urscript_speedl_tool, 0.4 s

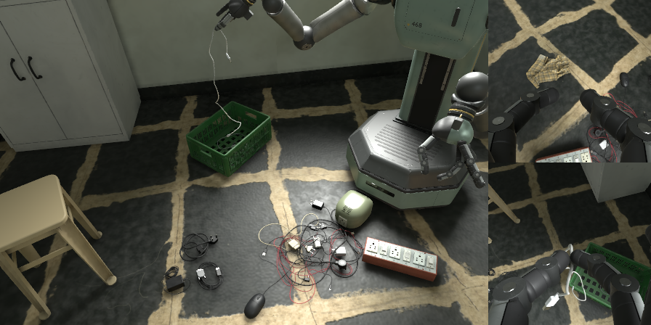R -153 577 1384, -76 64 12, 16 1 99, 0, tips 0 -9 146, 23 78 145, 0 8 149, -23 89 140. L 425 704 652, -46 67 -59, -79 0 61, 20, tips 0 20 145, 23 -103 129, 0 -18 146, -23 -103 129. Camera 1405, -7 69 72, 100 9 0

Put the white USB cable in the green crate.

speedl(in_tool([0.019, 0.196, 0.107, -0.25, -0.20, 0.21]), a=5) # right
rq_move(255) # right
set_thumb([0.000, 0.000, 0.000]) # right
set_index([0.000, 0.000, 0.000]) # right
set_middle([0.000, 0.000, 0.000]) # right
set_ring([0.000, 0.000, 0.000]) # right
speedl(in_tool([0.001, 0.001, 0.001, 0.00, -0.01, 0.00]), a=5) # left
rq_move(214) # left
set_thumb([0.000, 0.000, 0.000]) # left
set_index([0.000, 0.000, 0.000]) # left
set_middle([0.000, 0.000, 0.000]) # left
set_ring([0.000, 0.000, 0.000]) # left
